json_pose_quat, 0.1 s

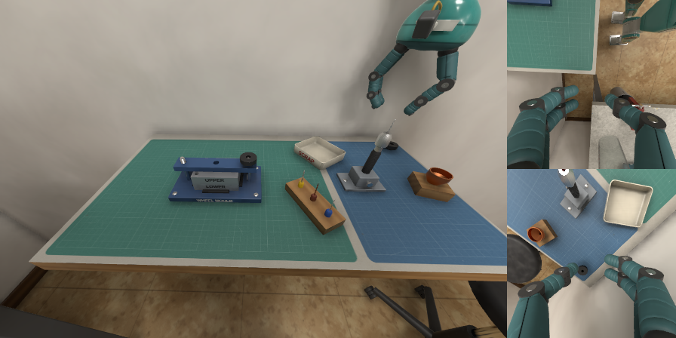R 533 -280 124, -1 1 -100, 72 69 0, 38, tips 0 -28 146, 12 27 146, -12 27 146. L 296 307 131, 0 0 -100, -100 3 0, 38, tips 0 28 145, 12 -27 147, -12 -27 147. Base. Head 0 40. Camera 193 0 239, 76 0 -64, 0 -100 0
{"right": {"position": [0.533, -0.280, 0.124], "rotation": [0.008, -0.391, -0.920, -0.005], "gripper": 0.038, "thumb": [0.000, -0.028, 0.146], "index": [0.012, 0.027, 0.146], "middle": [-0.012, 0.027, 0.146]}, "left": {"position": [0.296, 0.307, 0.131], "rotation": [0.000, 0.696, -0.718, 0.002], "gripper": 0.038, "thumb": [0.000, 0.028, 0.145], "index": [0.012, -0.027, 0.147], "middle": [-0.012, -0.027, 0.147]}, "base": [0.000, 0.000, 0.000], "head": [-0.001, 0.701]}

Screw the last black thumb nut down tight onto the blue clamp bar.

{"right": {"position": [0.549, -0.322, 0.099], "rotation": [0.006, -0.221, -0.975, -0.009], "index": [0.012, 0.026, 0.146]}, "left": {"position": [0.296, 0.308, 0.131], "index": [0.012, -0.027, 0.146]}}
